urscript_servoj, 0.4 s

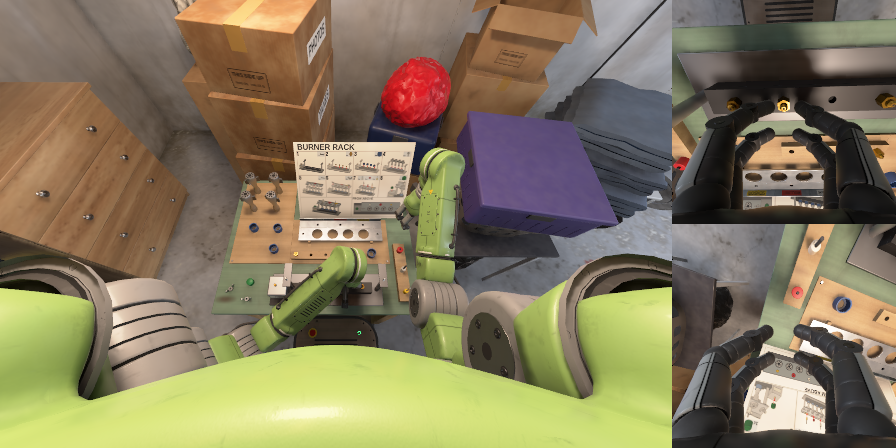R joints 7 -22 68 68 118 151 0, 455 -247 154, 0 0 -100, -35 94 0, 22, tips 19 -19 146, 18 19 147, -18 19 147, -18 -19 146. L joints -52 -17 15 112 124 136 86, 280 -29 59, 10 -1 -99, 6 100 0, 21, tips 19 19 147, 18 -18 147, -18 -18 146, -18 18 146. Torso joints 783. Base. Head 0 62. Camera 96 -1 805, 47 0 -88, 0 -100 0
servoj([0.1301, -0.3809, 1.1859, 1.1788, 2.0516, 2.6303, -0.0017]) # right
rq_move(211) # right
set_thumb([0.019, -0.019, 0.146]) # right
set_index([0.018, 0.019, 0.147]) # right
set_middle([-0.018, 0.019, 0.147]) # right
set_ring([-0.018, -0.019, 0.146]) # right
servoj([-0.9122, -0.2885, 0.2652, 1.9600, 2.1721, 2.3729, 1.5047]) # left
rq_move(213) # left
set_thumb([0.019, 0.019, 0.147]) # left
set_index([0.018, -0.018, 0.147]) # left
set_middle([-0.018, -0.018, 0.146]) # left
set_ring([-0.018, 0.018, 0.146]) # left
set_torso([0.783])
set_base([0.000, 0.000, 0.0000])
set_head([-0.0017, 1.0826])

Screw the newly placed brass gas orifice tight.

set_thumb([0.019, -0.018, 0.146]) # right
set_middle([-0.018, 0.020, 0.146]) # right
servoj([-0.9255, -0.2424, 0.2250, 1.9608, 1.9893, 2.5697, 2.2601]) # left
set_index([0.018, -0.019, 0.146]) # left
set_base([0.000, 0.000, -0.0001])
